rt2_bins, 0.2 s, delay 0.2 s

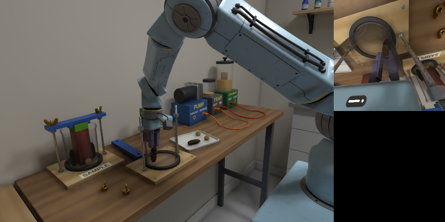R 554 134 94, -2 10 -100, 0 100 10, 14. Base. Camera 32 588 406, 67 -68 -28, -72 -69 -4

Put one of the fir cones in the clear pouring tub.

0 128 128 128 126 128 130 153 128 128 128
